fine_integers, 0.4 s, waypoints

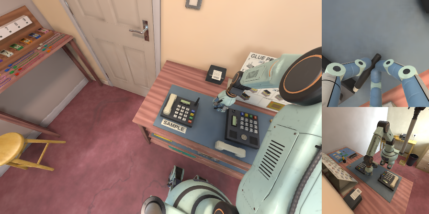R 509 33 852, -1 3 -100, 92 39 1, 5, tips 0 -16 147, 6 5 146, -6 5 146. Base. Camera 33 235 1508, 44 18 -88, 38 -92 0
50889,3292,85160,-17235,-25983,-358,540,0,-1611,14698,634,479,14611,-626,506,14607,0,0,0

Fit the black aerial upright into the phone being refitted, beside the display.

51184,771,90079,-17521,-22676,-4912,42,0,-896,14325,-145,-12,14119,68,-15,14107,-1,-9,0
